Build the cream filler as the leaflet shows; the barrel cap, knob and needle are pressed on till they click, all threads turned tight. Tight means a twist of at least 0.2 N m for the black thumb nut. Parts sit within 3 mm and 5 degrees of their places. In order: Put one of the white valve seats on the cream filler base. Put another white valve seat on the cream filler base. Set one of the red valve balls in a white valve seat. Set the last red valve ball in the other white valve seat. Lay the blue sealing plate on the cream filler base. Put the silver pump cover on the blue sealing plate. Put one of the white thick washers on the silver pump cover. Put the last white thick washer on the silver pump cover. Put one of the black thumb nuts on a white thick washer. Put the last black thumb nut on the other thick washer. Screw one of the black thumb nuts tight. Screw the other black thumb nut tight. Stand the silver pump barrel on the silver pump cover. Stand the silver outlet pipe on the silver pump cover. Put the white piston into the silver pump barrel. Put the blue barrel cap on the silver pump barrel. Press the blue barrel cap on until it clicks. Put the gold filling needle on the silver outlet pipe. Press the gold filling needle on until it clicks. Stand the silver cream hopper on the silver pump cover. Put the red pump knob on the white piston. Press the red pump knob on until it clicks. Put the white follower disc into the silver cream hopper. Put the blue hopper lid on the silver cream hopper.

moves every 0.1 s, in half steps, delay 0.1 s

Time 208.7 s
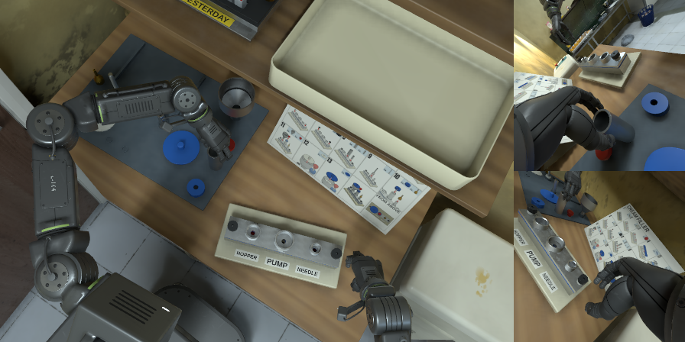C570 R570770289500600500494500600033t513517604i520562605m505562605r492534555l482532550e574732191 L487787370500600500422500563037t513485605i520435606m505436606r491466555l482468550e403733357

Lt501490498i500504499m500504498r500500498l501499499
Lt501482496i499506498m500507497l501499498
L499500498t501480495i499509498m500509497r500500497
Lt501480495i499510498m500510497l501500498
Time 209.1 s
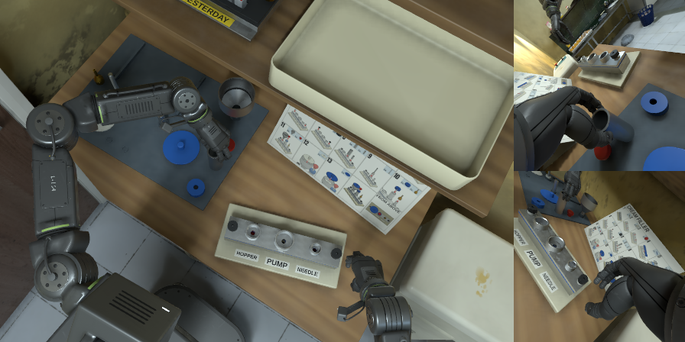C570 R570770289500600500494500600033t513517604i520562605m505562605r492534555l482532550e574732191 L487787370500600500422500563034t513483604i520436605m505436605r491466554l482467548e403733357

Lm500511497r500500498l500500498
Lt502480495r500500498l500500498
Lr500500498l500500498
hold
L499498498r500500498l500499498
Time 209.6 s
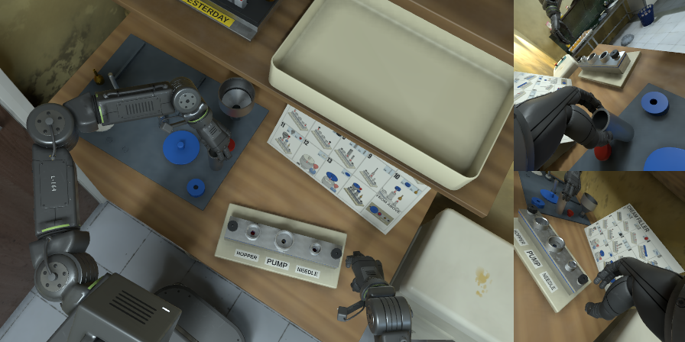C570 R570770289500600500494500600033t513517604i520562605m505562605r492534555l482532550e574732191 L487787369500600500422500563033t512482604i520437605m505437605r492467550l482467545e403733357

hold
hold
L504476491r500499499l500499499
L515452481
L541438454
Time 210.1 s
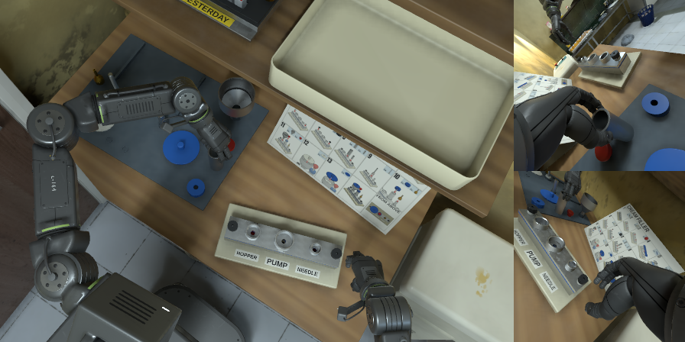C570 R570770289500600500494500600033t513517604i520562605m505562605r492534555l482532550e574732191 L488785369500600500422500563033t513483604i520437605m505437605r492466548l482465543e404732357

L566438427e541466501
L582446407m500510498r500499499e559460501
L591450398e567460499
L590452396e574458495
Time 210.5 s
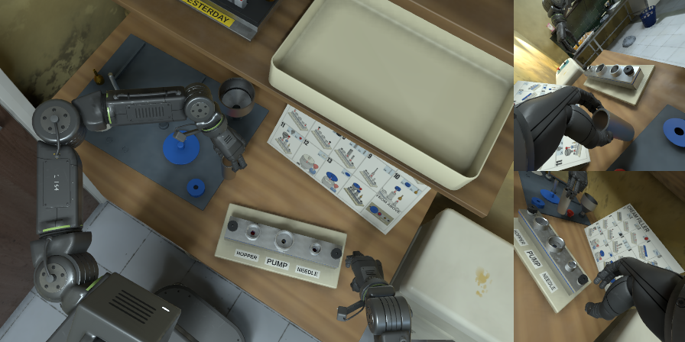C570 R570770289500600500494500600033t513517604i520562605m505562605r492534555l482532550e574732191 L501775356500600501422500563033t513482604i520437605m505437605r492465548l482465543e412725357

L589452394e579456490
L585454392e581458487
L581456387e581460482
L580458386e584460476
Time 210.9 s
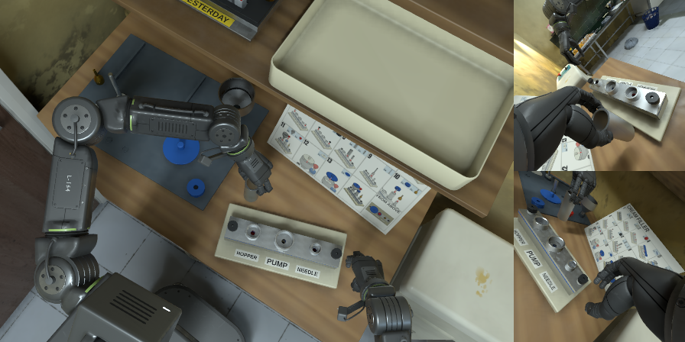C570 R570770289500600500494500600033t513517604i520562605m505562605r492534555l482532550e574732191 L515768338500600501422499563033t513482604i520437605m506437605r492465547l482465543e425718355

L577460385e588460470
L577464385e590460464
L573470389e588466461
L555492415e569480468
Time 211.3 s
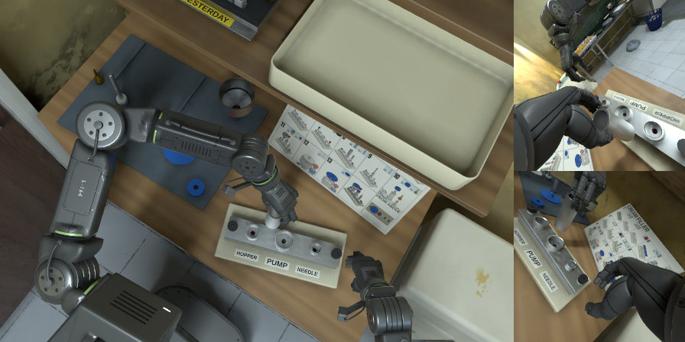C570 R570770289500600500494500600033t513517604i520562605m505562605r492534555l482532550e574732191 L529763319500600501423499563033t513482604i520437605m506437605r492465547l482465543e440711350

L533514447e547498482
L513520477e524506494
L503512492e511506499
L496502497499500498500e504504500
